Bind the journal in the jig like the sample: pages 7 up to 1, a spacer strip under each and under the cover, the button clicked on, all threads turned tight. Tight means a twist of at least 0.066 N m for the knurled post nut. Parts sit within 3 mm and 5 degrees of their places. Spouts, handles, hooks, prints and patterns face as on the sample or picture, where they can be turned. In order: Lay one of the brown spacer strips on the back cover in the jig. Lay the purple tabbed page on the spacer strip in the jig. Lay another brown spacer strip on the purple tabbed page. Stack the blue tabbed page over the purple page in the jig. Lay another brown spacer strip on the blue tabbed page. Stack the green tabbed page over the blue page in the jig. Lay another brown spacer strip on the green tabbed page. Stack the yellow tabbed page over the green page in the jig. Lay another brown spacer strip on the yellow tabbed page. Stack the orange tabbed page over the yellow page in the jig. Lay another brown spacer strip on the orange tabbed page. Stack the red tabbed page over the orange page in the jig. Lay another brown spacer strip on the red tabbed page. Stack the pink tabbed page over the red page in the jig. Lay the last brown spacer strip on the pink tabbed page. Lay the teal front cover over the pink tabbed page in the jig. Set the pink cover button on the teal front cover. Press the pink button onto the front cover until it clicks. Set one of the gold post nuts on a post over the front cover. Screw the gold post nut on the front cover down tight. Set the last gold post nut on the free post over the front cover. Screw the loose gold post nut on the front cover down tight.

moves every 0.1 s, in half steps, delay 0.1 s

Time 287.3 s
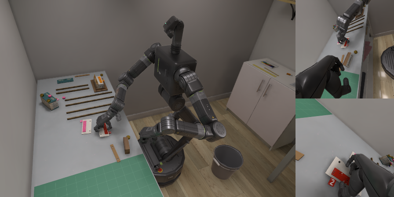C536 R439738481497600499406496465032t515515612i516579614m506544568r491540560l479540554e468689570 L513704432501600500589500454013t517473606i517433608m506457574r490460566l479461560e603682436

R501458503m500500497r499501498l500501498e488484497
R499466502m500501498
R499474502l500501499
R499486502t501502499r500501499
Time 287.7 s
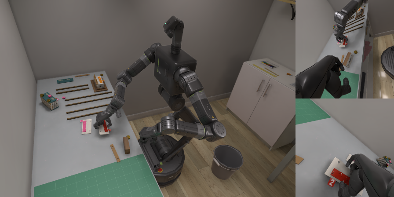C536 R439732481497600499406496465032t515515612i516579614m506544565r490541558l479541552e466687570 L513704432500600500589500454013t517473606i517433608m506457574r490460566l479461560e603682436

hold
Rr500501499
Ri500497499
hold
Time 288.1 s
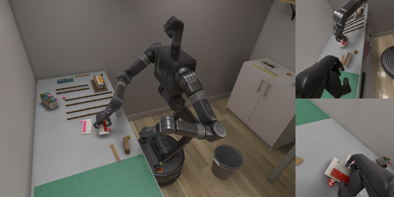C536 R439731481497600499406496465033t515515612i516579614m506545565r490542557l478542552e466687570 L513704432500600500589500454013t517473606i517433608m506457574r490460566l479461560e603682436

R500496504
R498486514
R493470530
R486444558499500497500t499503499
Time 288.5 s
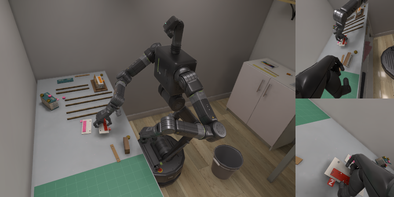C536 R438728483497600499406496465032t516514611i515579613m506545565r490542557l478542552e465687573 L513704432500600500589500454013t517473606i517433608m506457574r490460566l479461560e603682436

R478422583498498495500
R472418611498498495500e455480598
R468430629498498495500e460480616
R465456638498500495500e475486628
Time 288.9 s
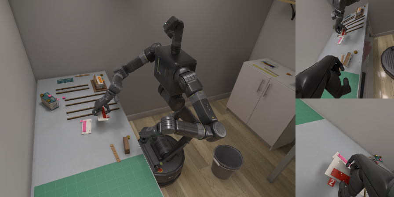C536 R433714503499600497407498464032t515515611i515579613m506545565r490542557l478542552e457683591 L513704432500600500589500454013t517473606i517433608m506457574r490460566l479461560e603682435

R464476640498498495500e491490635
R466492641499498493500e505490638
R465498638499498493500e514486637
R464500640499500493500e524478636
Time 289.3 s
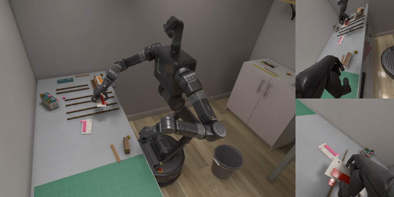C536 R427711531503600496407501463032t515515611i515579613m506545565r490542557l478542552e457681619 L513704432500600500589500455013t517473606i517433608m506457574r490460566l479461560e603682436

R464500640498498495500e534470634
R465498638496498494500e541462628
R466500637e547454620
R465500638498500495500
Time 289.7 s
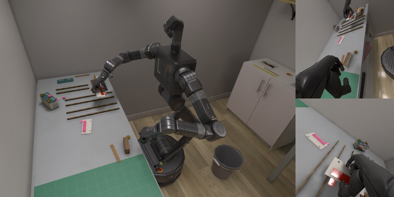C536 R420711559507600494408504462032t515515611i515579613m506545565r490542557l478542552e465674646 L513704432501600500589500455013t517473606i517433608m506457574r490460566l479461560e603682436

R464498636498500495500
R463500638497498492500
R465500634
R465500634498500495500
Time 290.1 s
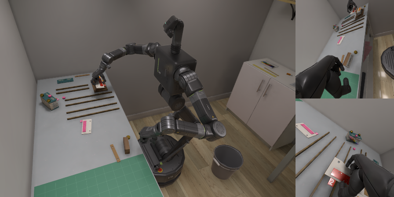C536 R413711587511599493408507461032t515515611i515579613m506545565r490542557l478542552e477662664 L513704433500600500589500454013t517473606i517433608m506457574r490460566l479461560e603682436

R466500632498500495500
R467502620498500495500
R472506600497498496500
R483516569499498497500
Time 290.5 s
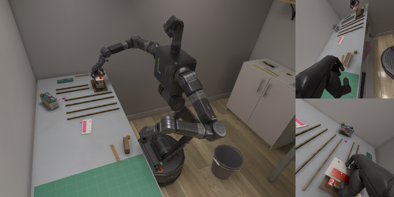C536 R407712611515599491409510461032t515515611i515579613m506545565r490542557l478542552e484652671 L513704433500600500589500454013t517473606i517433608m506457574r490460566l479461560e603682436

R487524545
R495526520501500498500
R497518505
R500510500
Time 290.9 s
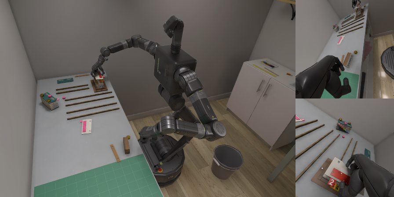C536 R405716617515598491409510460032t515515611i515579613m506545565r490542557l478542552e485652672 L513704433500600500589500454013t517473606i517433608m506457574r490460566l479461560e603682436

R500506500
hold
hold
R499500497
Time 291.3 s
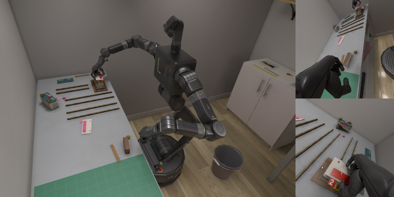C536 R406717618515598491409511460032t515515611i515579613m506545565r490542557l478542552e485652672 L513704433500600500589500454013t517473606i517433608m506457574r490460566l479461560e603682436

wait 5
R499498497
hold
hold
hold
R499502497498502499500
R499504497496502498500
R498506499495502497500
